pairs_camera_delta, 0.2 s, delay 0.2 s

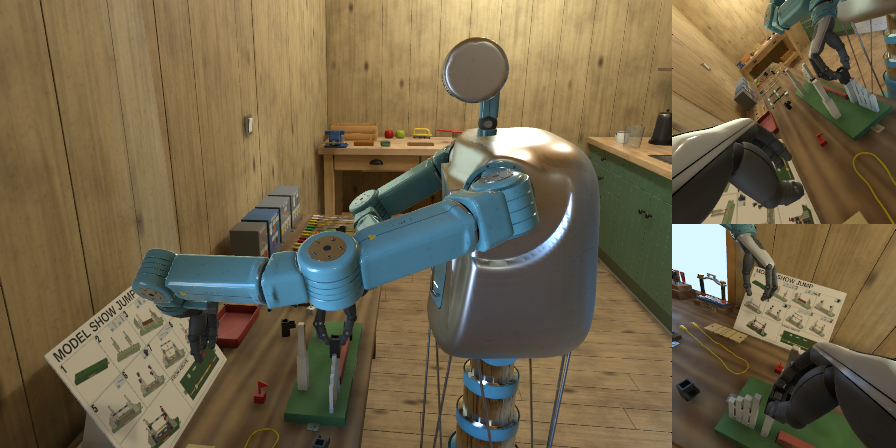R -3 250 1113, -6 99 -14, -98 -3 18, 17, tips 15 29 124, 21 61 125, 4 62 125. L -251 238 969, 2 95 30, -12 30 -95, 33, tips 15 -23 125, 21 -71 126, 4 -70 125. Base. Camera 725, -1 -95 -30

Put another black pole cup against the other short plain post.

R: position x=+2 y=+58 z=+19 grip=-15 thumb thumb_x=+2 thumb_y=+17 thumb_z=-5 index index_x=-1 index_y=-11 index_z=-4 middle middle_x=+0 middle_y=-5 middle_z=-2 | L: position x=+0 y=+0 z=+0 grip=+1 thumb thumb_x=+0 thumb_y=+1 thumb_z=+0 index index_x=+0 index_y=+0 index_z=+0 middle middle_x=+0 middle_y=+0 middle_z=+0 | base forward=+0 left=+0 turn_left=+0.0
